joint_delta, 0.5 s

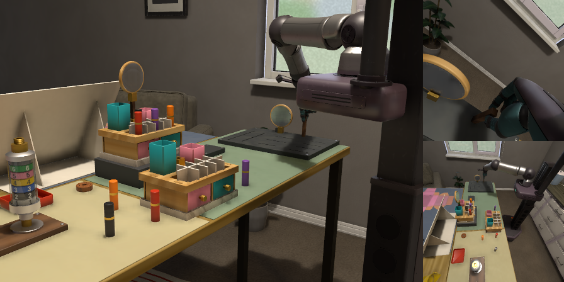R joints 14 89 -56 53 50 29 27, 592 -468 79, 0 0 -100, 24 -97 0, 1, tips 15 36 124, 16 59 125, 6 44 74, -10 40 65, -21 39 59. Torso joints 842. Base. Camera -599 1088 452, 73 -64 -24, -65 -76 1

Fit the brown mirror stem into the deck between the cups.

R490483482516523517478499t503524490i504478490m500500494r500500494l501500496 T503 B500500500
